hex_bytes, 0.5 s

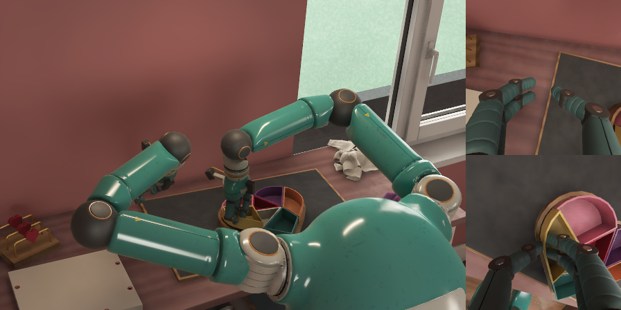R 61 1139 1568, 5 99 15, 43 -16 89, 0, tips 0 -7 144, 12 8 146, -12 8 146. L -159 1071 1564, -31 83 46, 83 0 55, 22, tips 0 20 145, 12 -19 146, -12 -19 146. Base. Camera 1211, 2 52 85, 100 -5 0

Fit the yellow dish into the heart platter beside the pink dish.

8017DE8A7800800800FFF800800800800800800800800800800800800800800800D3C800800800800800800800800800800800800
